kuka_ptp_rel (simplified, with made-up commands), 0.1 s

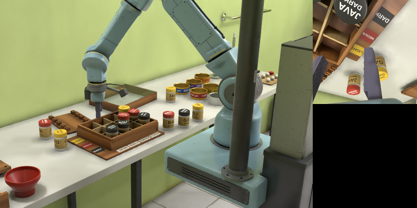R joints -14 37 17 112 -28 39 -12, 486 212 889, 0 0 -100, -71 71 0, 55. Torso joints 518. Base. Camera -591 1124 1453, 62 -70 -35, -74 -67 1

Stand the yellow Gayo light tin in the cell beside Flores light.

PTP_REL {A1 -1.77, A2 2.07, A3 -0.12, A4 -4.57, A5 -0.46, A6 2.90, A7 -0.26}
